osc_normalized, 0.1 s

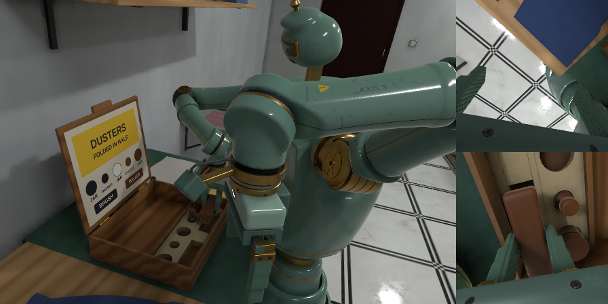R 299 -68 99, 0 1 -100, 87 -50 0, 33. L 354 434 366, 0 0 -100, 0 -100 0, 110. Base. Camera 474 758 688, -22 -88 -43, -97 20 10

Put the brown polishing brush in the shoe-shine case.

[0.000, 0.004, -0.022, 0.000, 0.000, 0.000, 1.00, 0.000, 0.000, 0.000, 0.000, 0.000, 0.000, -1.00, 0.000, 0.000, 0.000]
